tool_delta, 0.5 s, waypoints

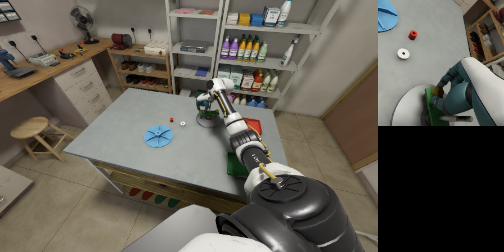R 88 540 645, 1 100 1, -82 1 57, 8, tips 15 30 124, 15 62 125, 7 45 63, -10 43 56, -22 42 51. Base. Head -33 45. Camera 1460, 1 73 69, 100 -1 0

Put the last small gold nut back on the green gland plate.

R502501502509480581492t502519494i502484495m500500500r500500500l500500500 B500500500
